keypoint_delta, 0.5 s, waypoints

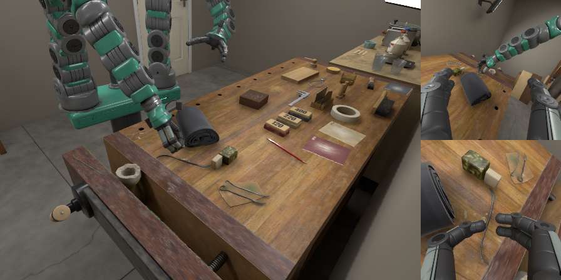R -70 472 614, 55 79 -27, -8 -28 -96, 14, tips 0 -16 130, 12 15 131, -12 15 131. L -2 276 992, -32 12 -94, -93 -24 28, 126, tips 0 75 145, 12 -74 147, -12 -74 147. Camera 522, 2 58 81, 100 -4 0

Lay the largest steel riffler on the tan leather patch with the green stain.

R514547493500498497500500505t500499500i500500500m500500500 L500500500
